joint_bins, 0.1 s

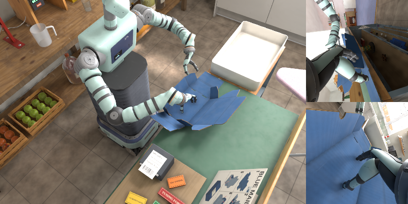R joints 67 35 -46 88 93 -74 -11, 563 -21 14, 21 0 -98, 13 99 3, 80, tips 14 -7 102, 17 80 106, 4 90 105. L joints 15 50 -7 128 86 -57 -58, 471 187 34, 75 -15 -64, 8 99 -14, 57, tips 13 -4 105, 18 -74 105, 3 -73 105. Torso joints 190. Base. Camera 927 -723 1175, -38 43 -82, 81 59 -6

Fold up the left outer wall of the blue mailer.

128 128 128 128 128 128 128 246 128 128 128 128 128 128 128 128 128 145 128 119 124 126 121 145 181 128 128 128 128 128 128 128 127 128 128 128 128 128
